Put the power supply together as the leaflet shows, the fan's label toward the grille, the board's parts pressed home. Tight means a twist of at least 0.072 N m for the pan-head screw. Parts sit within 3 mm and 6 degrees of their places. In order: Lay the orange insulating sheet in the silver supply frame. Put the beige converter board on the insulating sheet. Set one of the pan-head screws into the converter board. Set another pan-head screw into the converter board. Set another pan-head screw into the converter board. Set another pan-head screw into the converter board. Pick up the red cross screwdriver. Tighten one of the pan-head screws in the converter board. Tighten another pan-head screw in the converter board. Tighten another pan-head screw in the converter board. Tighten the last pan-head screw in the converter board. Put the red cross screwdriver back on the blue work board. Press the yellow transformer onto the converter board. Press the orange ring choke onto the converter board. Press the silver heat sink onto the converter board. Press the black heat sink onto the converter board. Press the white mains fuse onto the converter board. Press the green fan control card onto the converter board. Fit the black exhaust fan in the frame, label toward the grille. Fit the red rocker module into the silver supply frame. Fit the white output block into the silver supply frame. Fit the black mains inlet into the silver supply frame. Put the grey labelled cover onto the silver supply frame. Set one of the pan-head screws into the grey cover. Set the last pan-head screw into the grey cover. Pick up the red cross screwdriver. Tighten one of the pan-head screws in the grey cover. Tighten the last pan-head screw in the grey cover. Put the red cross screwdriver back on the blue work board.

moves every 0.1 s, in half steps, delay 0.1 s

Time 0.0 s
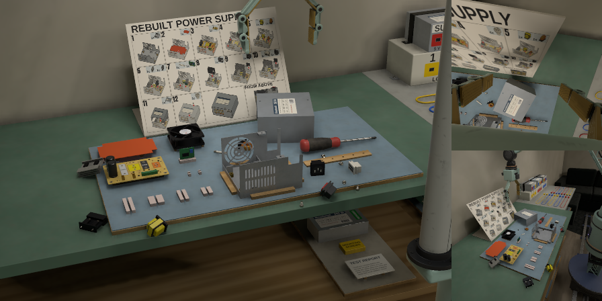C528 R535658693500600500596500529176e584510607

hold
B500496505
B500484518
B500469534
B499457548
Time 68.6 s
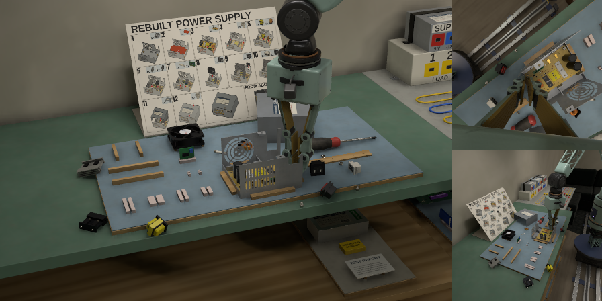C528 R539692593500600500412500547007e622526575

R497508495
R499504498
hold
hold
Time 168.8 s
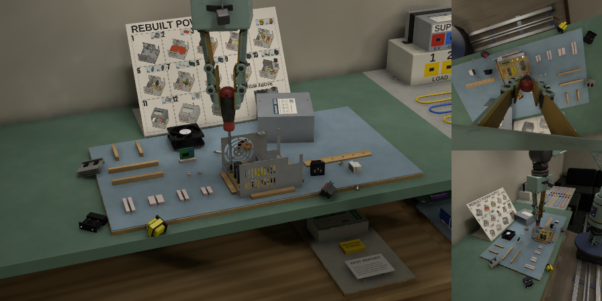C528 R501652598502600501400502497030e615551577

R502506499500454500500
R503514501
R501512502
R500506500500500500500
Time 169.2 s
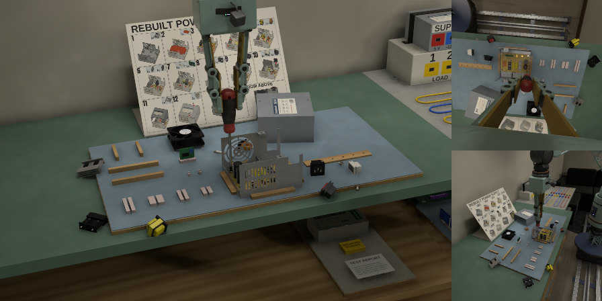C528 R501653598501600502403501477030e615550577

hold
hold
R498506501500534500500
R498506501500568500500
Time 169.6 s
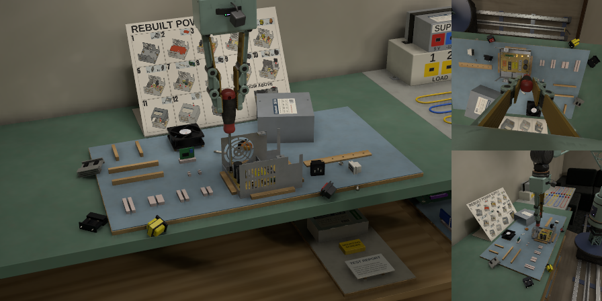C528 R501653598501600502401501486030e615550577

R498506501500582500500
R499506503498582501500
R499506503498580501500
R497506502499580498500
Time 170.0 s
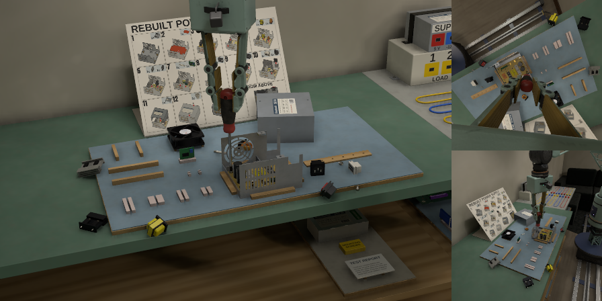C528 R501653599501600500411501545030e614551578

R498506501500582500500
R498506501500582500500
R501506502500582500500
R498506501500582500500
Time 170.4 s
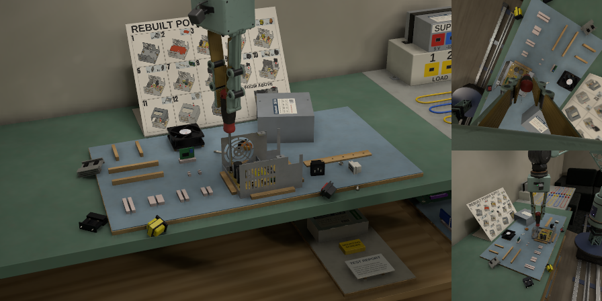C528 R500653599502600499453502588030e614553579

R501506502500580500500
R501506502500580500500
R499506503500580500500
R501506502500580500500
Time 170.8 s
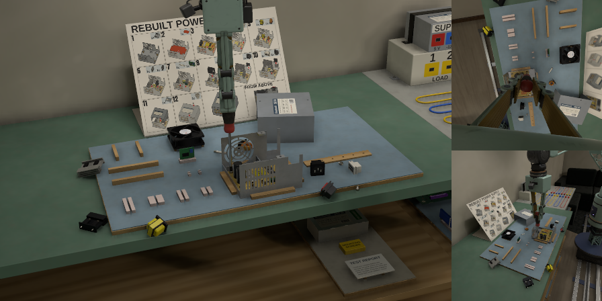C528 R501653599501600498512501599030e614552579

R501506502500582500500
R501506502500582500500
R501506502500580500500
R501506502500580500500
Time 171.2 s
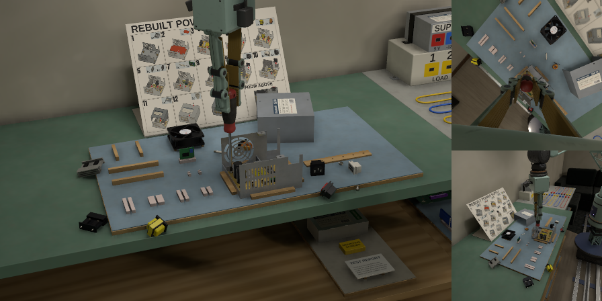C528 R501653600500600498567501574030e615551579

R501506502500580500500
R503506501500580500500
R501506502500582500500
R503506501500580500500
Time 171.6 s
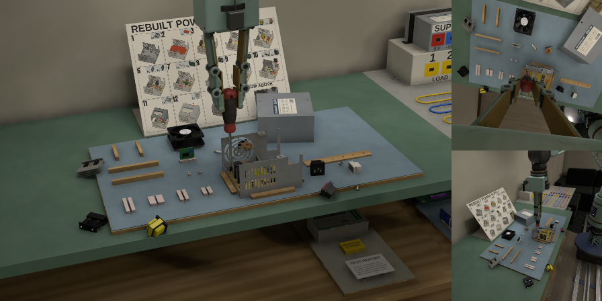C528 R501653600499600498598501522030e616549579

R500506500500580500500
R502506499500580500500
R502506499502582499500
R502506499500582500500
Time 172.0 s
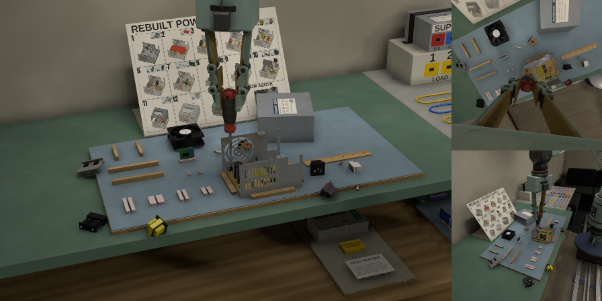C528 R502653599498600499592501462030e617547579

R500506500500580500500
R500506500500580500500
R499506498502580499500
R501506497502580499500
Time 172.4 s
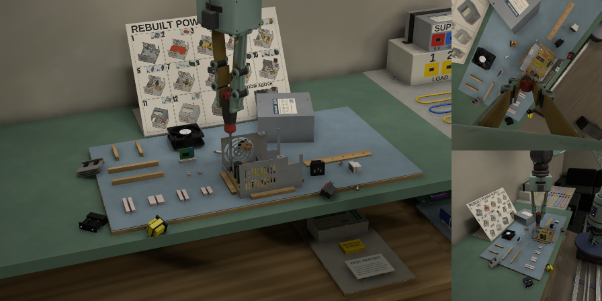C528 R502653599498600500554501416030e617547578

R500504500500570500500
R500496500500540500500
R500490500500502500500
R500490500502462499500
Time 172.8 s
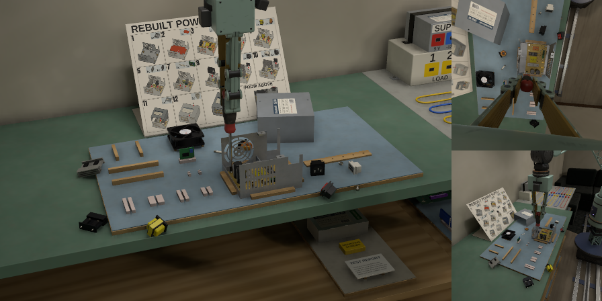C528 R502653599498600500527501404030e618546578

R501494502502434499500
R499500503500422500500
R499498503500420500500
R499498503498422501500
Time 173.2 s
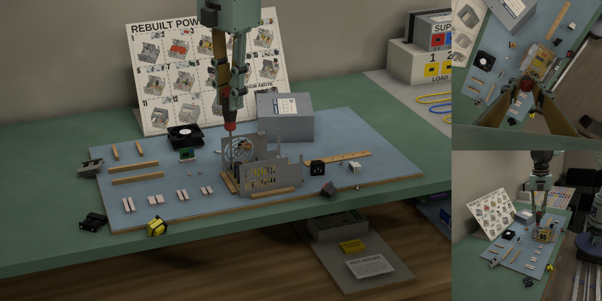C528 R502652599498600500574501432030e618546578

R498500501500422500500
R499500503500422500500
R498500501500422500500
R499498503500422500500
